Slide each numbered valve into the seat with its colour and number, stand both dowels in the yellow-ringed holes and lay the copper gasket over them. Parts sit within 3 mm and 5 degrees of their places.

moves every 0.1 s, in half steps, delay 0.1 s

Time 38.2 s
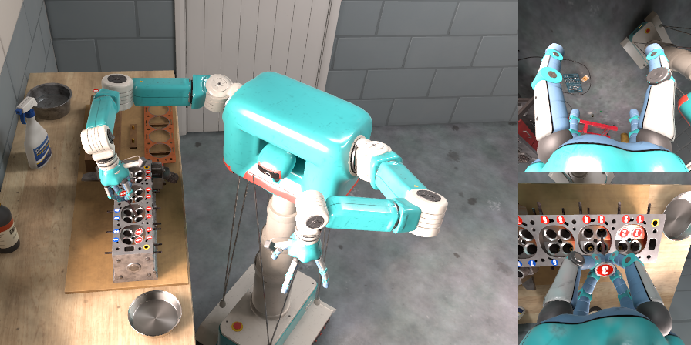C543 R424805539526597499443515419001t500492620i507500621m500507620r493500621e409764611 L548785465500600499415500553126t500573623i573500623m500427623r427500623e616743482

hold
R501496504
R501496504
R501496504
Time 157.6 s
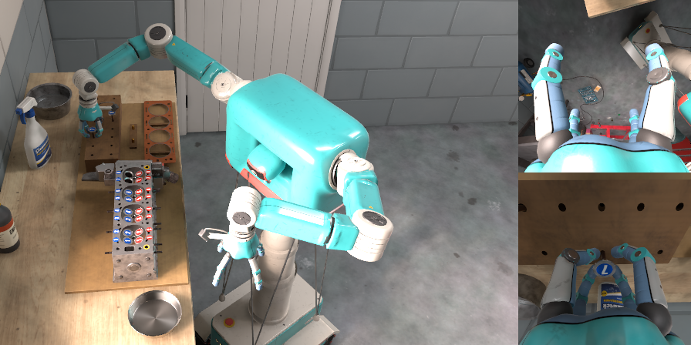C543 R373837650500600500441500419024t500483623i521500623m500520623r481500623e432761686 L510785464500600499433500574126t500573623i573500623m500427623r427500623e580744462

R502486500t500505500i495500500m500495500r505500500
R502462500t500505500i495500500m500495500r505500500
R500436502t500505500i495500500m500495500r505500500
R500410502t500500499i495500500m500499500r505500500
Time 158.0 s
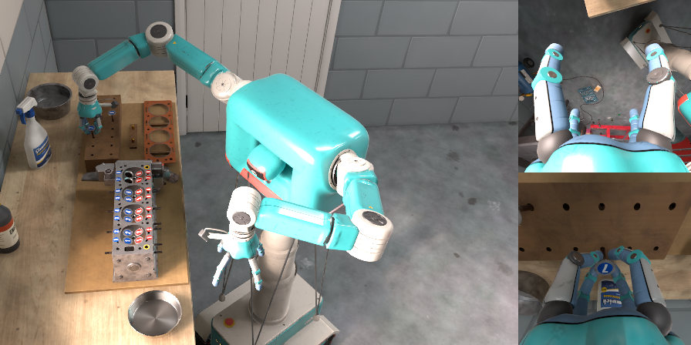C543 R373832650500600500441500419014t500488623i515500623m500516623r486500623e432759686 L510785464500600499433500574126t500573623i573500623m500427623r427500623e580744462

R504394499t500499500i495500500m500501500r506500500
R515386487500500502500i495500500r506500500
R529390471497500503500i495500500r506500500
R549420445496500507500t500501500i498500499m500498499r503500499
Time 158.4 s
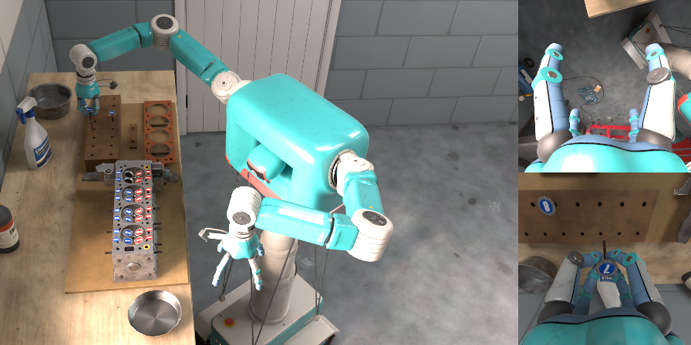C543 R375810648499600500441499419015t500488623i511500624m500516624r491500624e435753688 L510785464500600499433500574126t500573623i573500623m500427623r427500623e580744462

R568454421497500514500t500507496i490500494m500488495r510500493
R579478409497500516500t500513493i482500488m500480489r519500487
R581486407495500513500t500515490i477500483m500477485r523500482
R582492405493500513500t500513492i479500485m500480487r521500484
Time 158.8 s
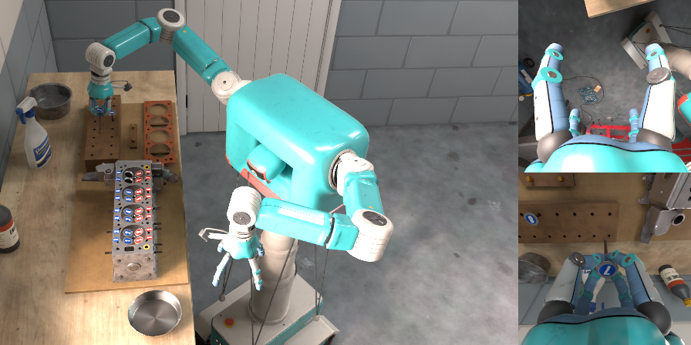C543 R389801630489599497442491419004t500492621i508500622m500510621r495500622e439748690 L510785464500600499433500574126t500573623i573500623m500427623r427500623e580744462

R580492405495500515500m500482488e478504479
R580492405495500515500
R582490405495498513500
R581494407495500513500
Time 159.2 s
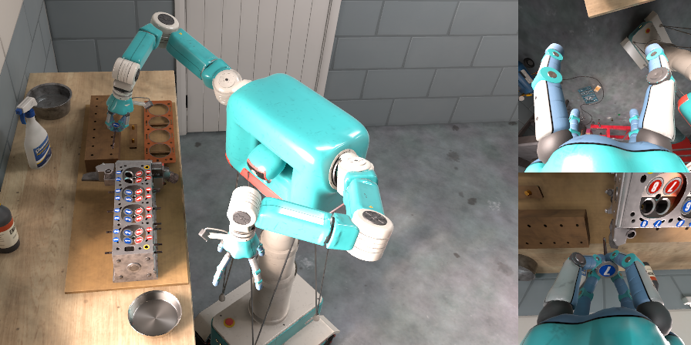C543 R407800609477597493444481419003t500493621i507500622m500510621r495500622e434749685 L510785464500600499433500574126t500573623i573500623m500427623r427500623e580743462

R579494407495500513500
R577498408495500513500
R567506416495500513500e454520392
R538522445496500509500
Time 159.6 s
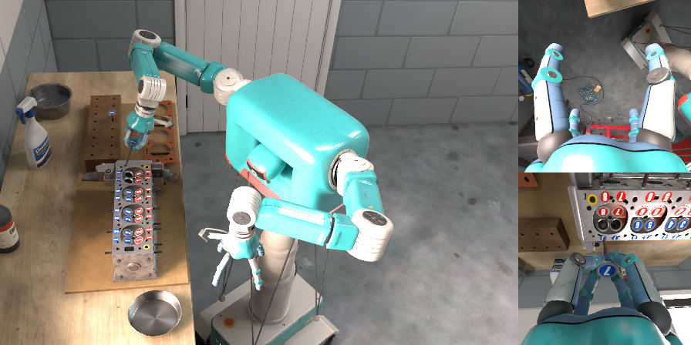C543 R423799589467594490447473420003t500493621i507500622m500510621r495500622e421756666 L510785464500600499433500574126t500573623i573500623m500427623r427500623e581743462

R509532477
R498524498
Rm500482489
R502498500
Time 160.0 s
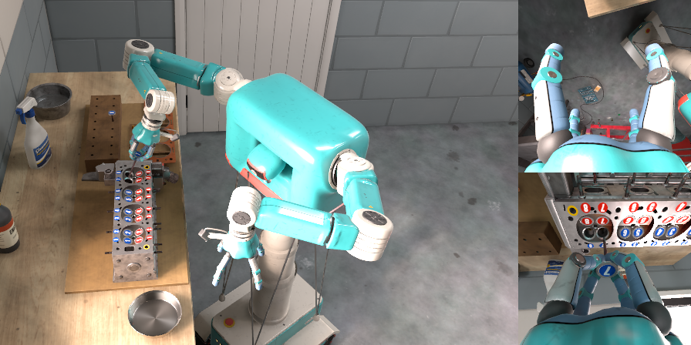C543 R426805584464593489447470420003t500493621i507500622m500510621r495500622e418759656 L510785465500600499433500574126t500573623i573500623m500427623r427500623e581743462

hold
hold
R498504502501500496500
R496514501503500495500
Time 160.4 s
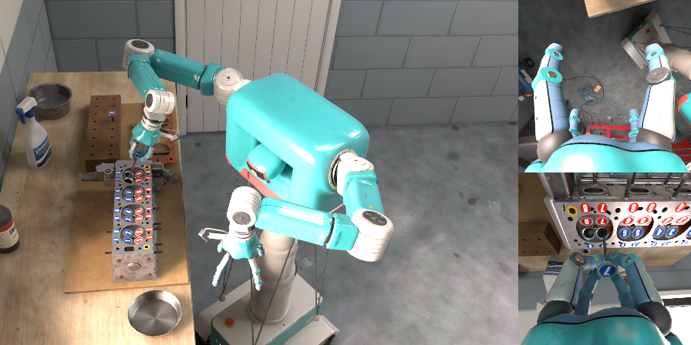C543 R426805583465593489447471420003t500493621i508500622m500510621r495500622e418759656 L510785464500600499433500574126t500573623i573500623m500427623r427500623e581743462

R491528502503502495500
R487538501
R488542499
R488542499r521499485
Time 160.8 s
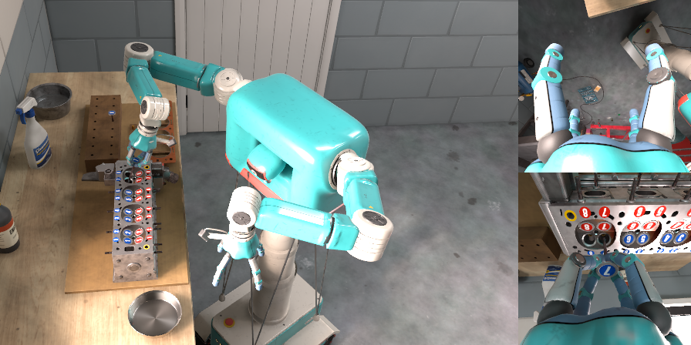C543 R423812583468594491446474420003t500493621i507500622m500510621r495500622e418762657 L510785464500600499433500574126t500573623i573500623m500427623r427500623e581743462

R486542499i479499486r521499485
R486540499i479499486r521499485
R494524501i479499486r521499485
R500506500i479499486r521499485
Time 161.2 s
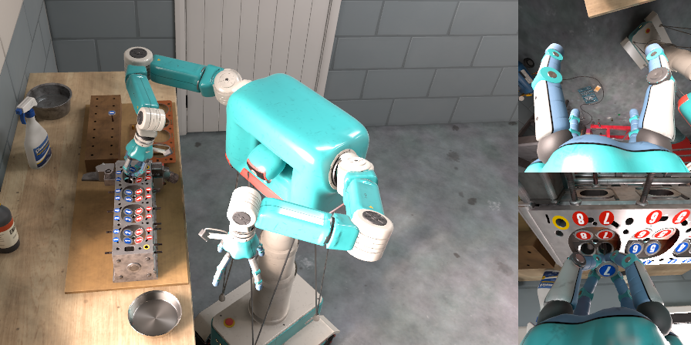C543 R420822583468594491446474420003t500493621i508500622m500510621r495500622e417767657 L510785464500600499433500574126t500573623i573500623m500427623r427500623e581743462

Ri479499486r521499485
Ri479499486r521499485
Rt500508495i484499490m500486492r516499489
R500500502t500503498i494500497m500495498r506500497
R500502500t500499500i501500500m500501500r499500500
